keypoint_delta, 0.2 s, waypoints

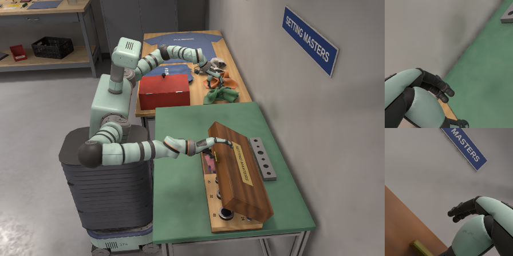R 100 793 897, 72 69 6, 69 -72 6, 76, tips 15 -3 104, 18 86 105, 3 85 106. L 109 839 1497, 0 100 0, -100 0 7, 40, tips 13 -13 104, 18 -66 105, 3 -65 105. Base. Camera 1847, -1 60 80, 100 2 0

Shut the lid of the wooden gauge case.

R484521500506495500498501500t499501500i500500500m500500500 L500501499505499501496499502t500500500i500500500m500500500 B501500500
